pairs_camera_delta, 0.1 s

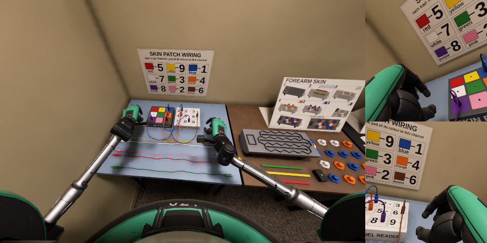R 124 22 629, -28 3 96, 36 -92 14, 8, tips 15 31 124, 15 63 125, 7 44 74, -10 40 66, -21 39 59. L -226 -30 667, 2 18 98, 19 97 -18, 7, tips 15 -31 124, 16 -63 126, 7 -44 73, -10 -40 66, -21 -39 59. Base. Head 0 49. Camera 618, 0 -64 -77

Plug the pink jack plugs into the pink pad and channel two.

R: position x=+20 y=+35 z=-15 rotation rx=+0.0 ry=+13.9 rz=-9.0 grip=-1 thumb thumb_x=+0 thumb_y=+0 thumb_z=+0 index index_x=+0 index_y=+0 index_z=+0 middle middle_x=-1 middle_y=+0 middle_z=-1 ring ring_x=+0 ring_y=+0 ring_z=+0 little little_x=+0 little_y=+0 little_z=+0 | L: position x=-28 y=+30 z=-16 rotation rx=-2.5 ry=-12.7 rz=+6.7 grip=+1 thumb thumb_x=+0 thumb_y=+0 thumb_z=+0 index index_x=+1 index_y=+0 index_z=+0 middle middle_x=+0 middle_y=+0 middle_z=+2 ring ring_x=+0 ring_y=+0 ring_z=+0 little little_x=+0 little_y=+0 little_z=+0 | head pan=+0.0 tilt=-0.1
